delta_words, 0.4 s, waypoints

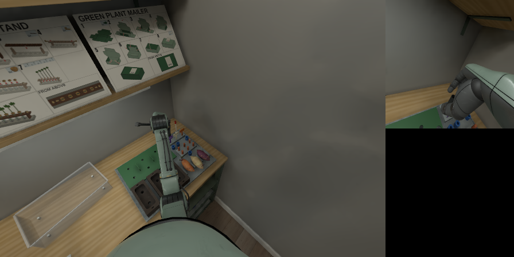R -226 638 635, -28 94 17, 3 -17 98, 19, tips 19 29 149, 20 82 150, 8 52 90, -14 49 80. Base. Camera 898, 0 71 70, 100 0 0

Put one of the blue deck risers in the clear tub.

R down 97 close 1t500500500i500501500m500500500r500500500 B500500500
